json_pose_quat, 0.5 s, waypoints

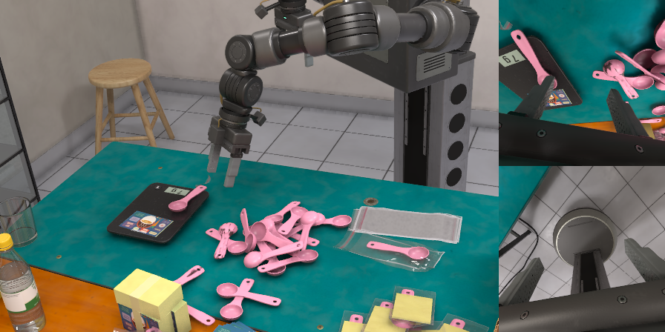R 314 -45 242, 0 0 -100, 0 -100 0, 110. L 665 163 114, 36 0 -93, 0 100 0, 72. Camera 1261 1470 962, -39 -77 -50, -86 50 -9
{"right": {"position": [0.314, -0.045, 0.242], "rotation": [0.000, -1.000, 0.000, -0.001], "gripper": 0.110}, "left": {"position": [0.665, 0.163, 0.114], "rotation": [0.185, 0.000, 0.983, -0.001], "gripper": 0.072}}

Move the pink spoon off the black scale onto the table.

{"right": {"position": [0.313, -0.045, 0.242]}, "left": {"position": [0.750, 0.100, 0.079], "rotation": [0.241, -0.001, 0.970, -0.002], "gripper": 0.068}}
